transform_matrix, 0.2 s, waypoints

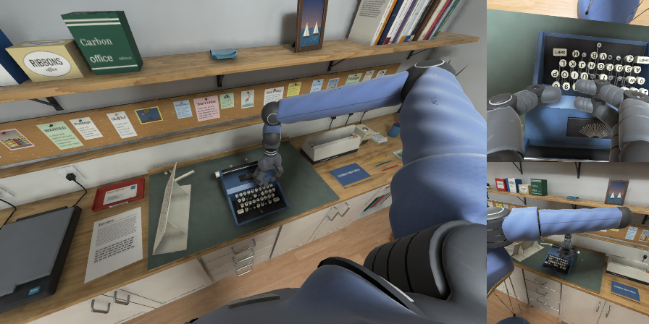R 592 -332 142, -12 1 -99, -3 100 1, 19, tips 0 -21 158, 15 20 160, -15 20 160. Base. Head -20 45. Camera 133 -35 823, 66 -24 -71, -34 -94 0
matrix: -0.992 -0.033 -0.124 0.592 -0.034 0.999 0.007 -0.332 0.124 0.011 -0.992 0.142; gripper: 0.019; thumb: 0.000 -0.021 0.158; index: 0.015 0.020 0.160; middle: -0.015 0.020 0.160
base: 0.000 0.000 0.000
head: -0.348 0.785

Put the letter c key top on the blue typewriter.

matrix: -0.916 0.352 -0.192 0.638 0.345 0.936 0.073 -0.367 0.205 0.001 -0.979 0.166; thumb: 0.000 -0.020 0.158; index: 0.015 0.019 0.160
head: -0.347 0.784
